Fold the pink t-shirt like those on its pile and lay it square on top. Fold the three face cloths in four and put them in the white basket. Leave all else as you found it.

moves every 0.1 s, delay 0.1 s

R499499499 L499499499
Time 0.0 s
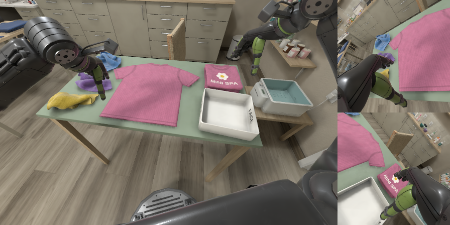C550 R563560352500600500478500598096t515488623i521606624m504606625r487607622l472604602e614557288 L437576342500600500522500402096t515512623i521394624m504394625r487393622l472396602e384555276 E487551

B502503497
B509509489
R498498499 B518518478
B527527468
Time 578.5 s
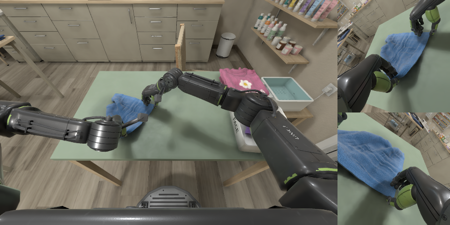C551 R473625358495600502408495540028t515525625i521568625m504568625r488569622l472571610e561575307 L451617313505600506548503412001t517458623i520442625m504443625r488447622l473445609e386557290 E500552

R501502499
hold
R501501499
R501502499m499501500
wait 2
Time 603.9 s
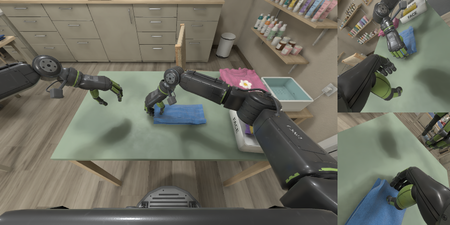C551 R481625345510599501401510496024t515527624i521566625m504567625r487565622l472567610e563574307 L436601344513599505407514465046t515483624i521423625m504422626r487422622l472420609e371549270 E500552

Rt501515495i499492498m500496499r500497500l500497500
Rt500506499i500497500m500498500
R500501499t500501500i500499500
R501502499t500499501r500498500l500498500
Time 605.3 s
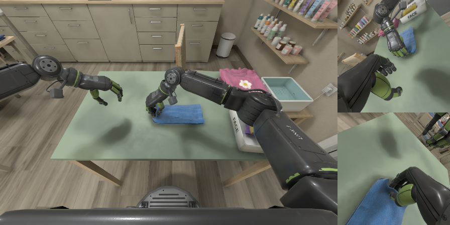C551 R482625345510599500401510496003t516541622i521559624m504560624r487558622l472559610e564574307 L436601344513599505407514465046t515483624i521423625m504422626r487422622l472420609e371549270 E500552

R503502499
Rt502517492i500488496m501494498r500498500l500499500
R503502500t502517492i500487496l500499500
hold
R503502499t502518492m500494498l500499500
hold
Ri499487495m500493498r500499500l500499500
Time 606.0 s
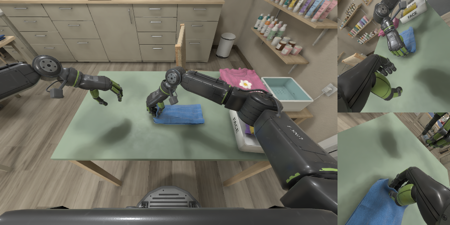C551 R483625345510599500401510495002t516541622i521559625m504559625r487555622l472557610e564574307 L436601344513599505407514465046t515483624i521423625m504422626r487422622l472420609e371549270 E500552

hold
Rt502519492
hold
Rl500499500
R501498499500500500500i499486495r500499500
R503494499m500493497
R505491499
R506486499t502520491
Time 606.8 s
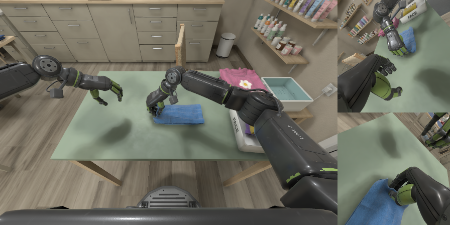C551 R483624345510599500401510495002t516541623i521558625m504558625r487554622l472555610e565574307 L436601344513599505407514465046t515483624i521423625m504422626r487422622l472420609e371549270 E500552

R505483499501501500500r500499499
R504483499
R503484499
R502490499
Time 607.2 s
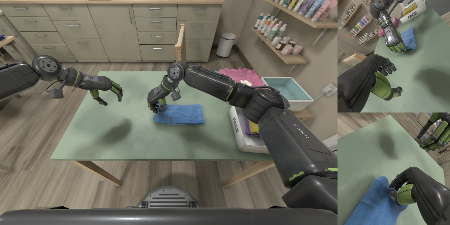C551 R485618344510599501401510496002t516541623i521558625m504558625r487553621l472555609e567571307 L436601344513599505407514465046t515483624i521423625m504422626r487422622l472420609e371549270 E500552

Rl501499500
hold
hold
R504495499
R507491499500500502500i499486495
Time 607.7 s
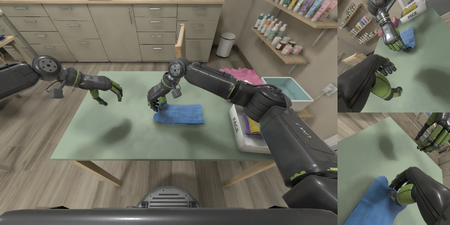C551 R485616344510599501401511496002t516541623i521558625m504558625r487553621l473554609e567570307 L436601344513599505407514465046t515483624i521423625m504422626r487422622l472420609e371549270 E500552

R512486499500500504500
R517483499499501505500
R520483499499501506500m501493497
R522485499500501507500
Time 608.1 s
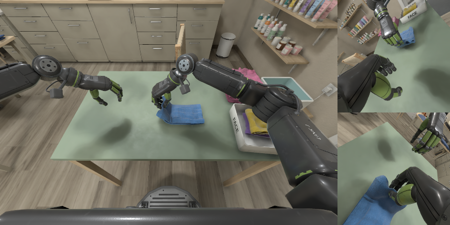C551 R491610344505600500400505497002t515541623i521558625m504558625r487553621l473554609e573569306 L436601344513599505407514465046t515483624i521423625m504422626r487422622l472420609e371549270 E500552

R525488499500501508500
R527490499499501509500e528503487
R527493498499501509500
R528496498500502509500m500492497
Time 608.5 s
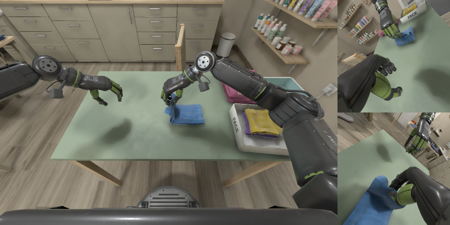C551 R499606344494600500400494498001t515541623i521558625m504558625r487553621l473554609e585571301 L436601344513599505407514465046t515483624i521423625m504422626r487422622l472420609e371549270 E500552

R528499498500502509500r500499500
R528500498500501509500
R527504498500501509500t503520491
R526507498500501508500
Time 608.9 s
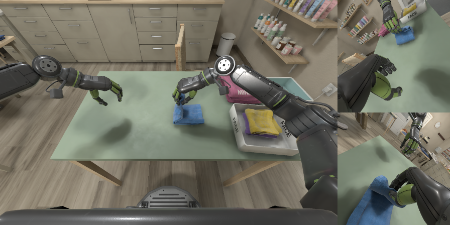C551 R512605344478598500402478501001t515542623i521558625m504558626r487552621l473554609e596575293 L436601344513599505407514465046t515483624i521423625m504422626r487422622l472420609e370549270 E500552

R525510498500501507500
R524512498500501507500i499485494
R522513498500501506500
R520513499500501505500
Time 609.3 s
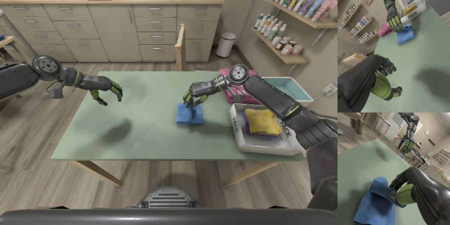C551 R522610343468595501405468503001t515542622i520559626m504558626r487552621l473554609e602580285 L436601344513599505407514465046t515483624i521423625m504422626r487422622l472420609e370549270 E500552

R515510499500501504500
R510507499
R505504499500501501500
R502501499
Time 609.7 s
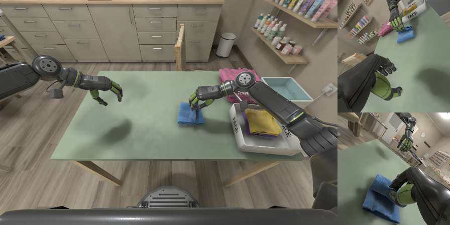C551 R527614343463593502407463504001t515542622i520559626m504558626r487552621l473554609e605583280 L435601344513599505407514465046t515483624i521423625m504422626r487422622l472420609e370549270 E500552

hold
hold
R502501499
R504504499
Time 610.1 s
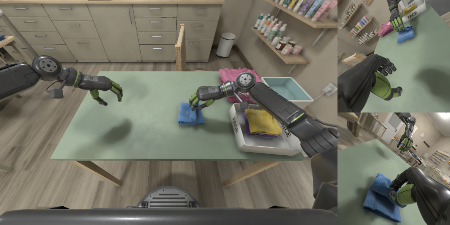C551 R528615343463593502407463504001t515542622i520559626m504558626r487552621l473554609e605583280 L436601344513599505407514465046t515483624i521423625m504422626r487422622l472420609e370549270 E500552

R506505498
R506505498e502499499
R506505499
R505505499
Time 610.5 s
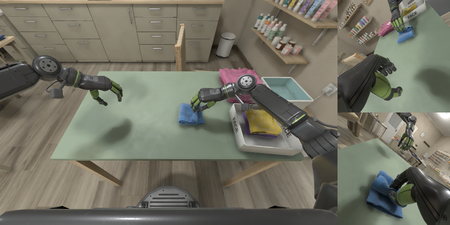C551 R530617343463593502407463504001t515542622i520559626m504558626r487552621l473554609e606583279 L436601344513599505407514465046t515483624i521423625m504422626r487422622l472420609e370549270 E500552

hold
hold
R501499499
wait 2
R500499499t502511495i500491496m500497497r500504501l499504500
Rt501495500i501502499m500505499r500512501l499509500
